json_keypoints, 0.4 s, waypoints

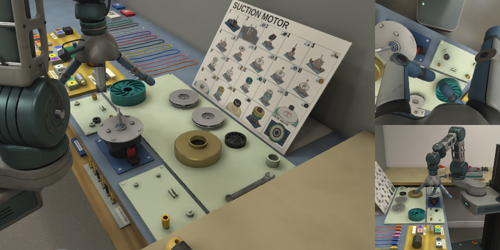R 413 51 910, -1 -1 -100, 55 84 -1, 19, tips 0 -19 128, 124 0 138, 0 19 128, -124 0 138. Base. Camera 22 -642 1349, 58 57 -58, 71 -71 1
{"arm": {"points": [413.4, 51.9, 1029.9, 402.1, 34.8, 910.1, 423.2, 67.1, 909.8], "thumb": [0.0, -18.9, 127.8], "index": [123.8, 0.0, 138.3], "middle": [0.0, 18.7, 127.6], "ring": [-124.3, 0.0, 137.8]}, "base": [0.0, 0.0, 0.000]}

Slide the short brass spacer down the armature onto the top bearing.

{"arm": {"points": [442.3, 146.8, 1002.1, 441.7, 127.8, 882.0, 443.0, 166.3, 882.1], "thumb": [0.0, -18.5, 127.4], "index": [124.6, 0.0, 138.1], "middle": [0.0, 18.6, 127.5], "ring": [-124.1, 0.0, 138.0]}, "base": [0.0, 0.0, 0.001]}
